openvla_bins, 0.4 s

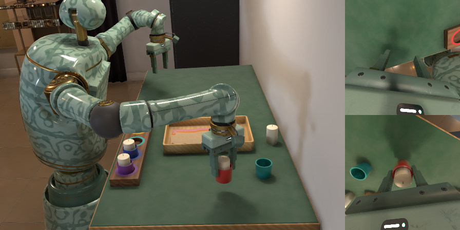R 143 149 1003, 7 90 44, -86 28 -44, 49. L -54 -208 1596, 7 90 43, -61 38 -70, 64. Base. Camera 1467, -8 -90 -44

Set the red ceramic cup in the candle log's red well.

108 91 150 129 130 128 101 128 128 128 128 128 128 149 128 128 128
